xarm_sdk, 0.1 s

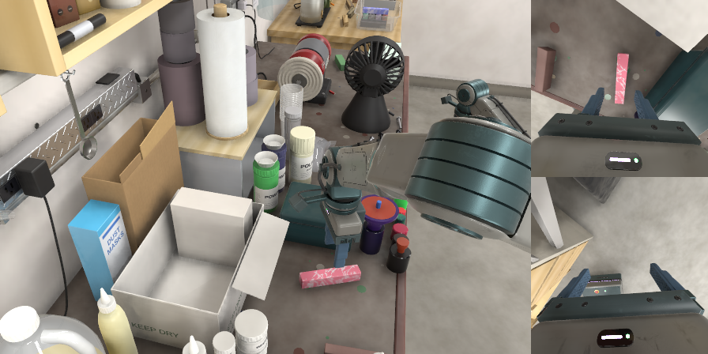R 725 -239 854, 0 0 -100, 0 -100 0, 110. L 466 464 997, -1 1 -100, 93 -35 -1, 55. Camera 0 899 1656, 69 -40 -61, -50 -86 0
right.set_servo_cartesian([725.0, -239.0, 853.6, 179.8, 0.0, 0.0])
right.set_gripper_position(850)
left.set_servo_cartesian([465.6, 464.4, 997.3, -179.4, -0.2, 69.2])
left.set_gripper_position(424)

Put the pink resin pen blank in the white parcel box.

right.set_servo_cartesian([724.5, -239.2, 853.9, 179.9, 0.0, 0.0])
left.set_servo_cartesian([466.0, 463.1, 991.3, -179.5, -0.2, 69.7])
